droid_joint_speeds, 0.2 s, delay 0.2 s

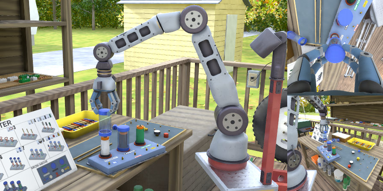R joints 17 18 99 1 63 -165, 810 -150 250, 0 1 -100, -85 53 0, 35, tips 19 -25 146, 18 26 146, -18 27 146, -18 -27 146. Torso joints 319. Base. Camera 914 1265 670, -18 -95 -24, -98 18 1

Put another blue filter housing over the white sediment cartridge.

[0.01, 0.14, 0.19, 0.00, -0.33, -0.01, 0.84, 0.000, 0.000, 0.000, 0.000, 0.000, 0.000, 0.000, 0.000, 0.000, 0.000, 0.000, 0.000, 0.000, 0.000, 0.000, 0.00]
